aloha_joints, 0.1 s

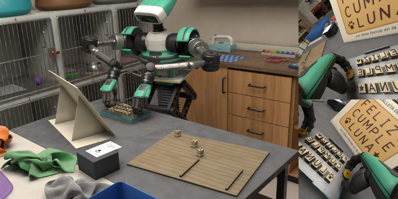R joints 105 29 -107 101 -126 63 -95, 562 -18 43, 3 7 -100, 100 3 3, 34, tips 15 22 124, 24 71 125, 6 71 125, -10 41 63, -22 39 57. L joints 84 50 -81 103 46 -69 70, 597 176 46, 5 -7 -100, -98 -17 -4, 33, tips 15 -23 124, 24 -71 125, 6 -71 125, -10 -40 65, -22 -39 59. Torso joints 225. Base. Camera 2005 1133 667, -80 -51 -32, -52 85 -6
[1.458, 0.872, -1.411, 1.793, 0.798, -1.208, 1.220, 0.34, 0.015, -0.023, 0.124, 0.024, -0.071, 0.125, 0.006, -0.071, 0.125, -0.010, -0.040, 0.065, -0.022, -0.039, 0.059, 1.838, 0.514, -1.868, 1.768, -2.200, 1.093, -1.662, 0.36, 0.015, 0.022, 0.124, 0.024, 0.071, 0.125, 0.006, 0.071, 0.125, -0.010, 0.041, 0.063, -0.022, 0.039, 0.057, 0.225, 0.000, 0.000, 0.000]

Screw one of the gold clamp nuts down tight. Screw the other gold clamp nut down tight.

[1.454, 0.714, -1.402, 1.723, 0.685, -1.561, 1.633, 0.22, 0.015, -0.028, 0.124, 0.024, -0.061, 0.125, 0.006, -0.066, 0.125, -0.010, -0.040, 0.066, -0.021, -0.039, 0.059, 1.882, 0.595, -1.930, 1.731, -1.963, 0.743, -2.223, 0.29, 0.015, 0.023, 0.124, 0.024, 0.071, 0.126, 0.006, 0.071, 0.126, -0.010, 0.040, 0.066, -0.021, 0.039, 0.060, 0.225, 0.000, 0.000, 0.000]
